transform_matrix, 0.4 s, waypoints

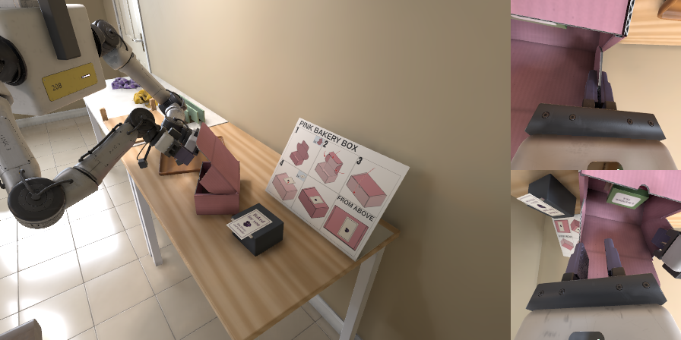R 476 -43 985, 70 20 -68, -50 82 -27, 29. L 494 134 919, 84 22 -50, -24 97 2, 2. Base. Camera 876 -778 1449, -20 82 -53, 97 24 0
right matrix: -0.504 -0.505 0.701 0.476 -0.537 0.819 0.204 -0.043 -0.677 -0.273 -0.684 0.985; gripper: 0.029
left matrix: -0.487 -0.242 0.839 0.494 -0.107 0.970 0.217 0.134 -0.867 0.016 -0.499 0.919; gripper: 0.002
base: 0.000 0.000 0.000

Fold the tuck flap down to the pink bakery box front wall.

right matrix: -0.365 -0.654 0.663 0.454 -0.760 0.620 0.194 -0.022 -0.538 -0.433 -0.723 1.013; gripper: 0.032
left matrix: -0.489 -0.243 0.838 0.495 -0.109 0.970 0.218 0.135 -0.865 0.015 -0.501 0.918; gripper: 0.000
